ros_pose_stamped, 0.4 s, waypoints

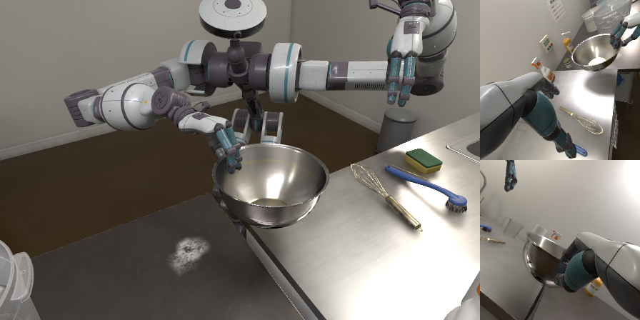R 734 154 163, 34 53 -78, 42 66 63, 1, tips 20 45 153, 30 64 154, 6 68 154. L 484 522 297, 0 0 -100, -100 0 0, 119, tips 21 14 152, 30 -130 154, 6 -130 154. Camera 1346 365 616, -79 -25 -56, -27 96 -4
right_pose: {position: {x: 0.7337, y: 0.1536, z: 0.1633}, orientation: {x: 0.265, y: 0.905, z: 0.319, w: 0.095}}
right_gripper: {position: 0.0009}
right_thumb: {thumb_x: 0.0202, thumb_y: 0.0446, thumb_z: 0.1527}
right_index: {index_x: 0.0300, index_y: 0.0637, index_z: 0.1537}
right_middle: {middle_x: 0.0055, middle_y: 0.0682, middle_z: 0.1541}
left_pose: {position: {x: 0.4835, y: 0.5219, z: 0.2971}, orientation: {x: 0.707, y: -0.707, z: 0.000, w: 0.000}}
left_gripper: {position: 0.1190}
left_thumb: {thumb_x: 0.0214, thumb_y: 0.0135, thumb_z: 0.1519}
left_index: {index_x: 0.0300, index_y: -0.1296, index_z: 0.1536}
left_middle: {middle_x: 0.0058, middle_y: -0.1301, middle_z: 0.1545}

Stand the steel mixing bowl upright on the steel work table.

right_pose: {position: {x: 0.7471, y: 0.0552, z: 0.1613}, orientation: {x: 0.310, y: 0.889, z: 0.317, w: 0.111}}
right_gripper: {position: 0.0000}
right_thumb: {thumb_x: 0.0262, thumb_y: 0.0706, thumb_z: 0.1427}
right_index: {index_x: 0.0288, index_y: 0.0508, index_z: 0.1485}
right_middle: {middle_x: 0.0062, middle_y: 0.0599, middle_z: 0.1501}
left_pose: {position: {x: 0.4831, y: 0.5217, z: 0.2974}, orientation: {x: 0.707, y: -0.707, z: 0.000, w: 0.000}}
